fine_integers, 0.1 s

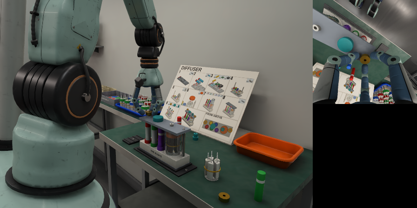R 296 135 143, 0 1 -100, -2 100 1, 32, tips 0 -24 147, 21 12 147, -21 12 147. Base. Camera -169 -441 360, 63 73 -25, 76 -65 0
29606,13494,14315,-245,31389,95,3203,0,-2423,14665,2082,1184,14653,-2062,1200,14654,0,0,0

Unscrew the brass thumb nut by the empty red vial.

29611,13495,14310,7219,30535,82,3188,0,-2412,14690,2128,1163,14648,-2107,1237,14652,-1,3,0
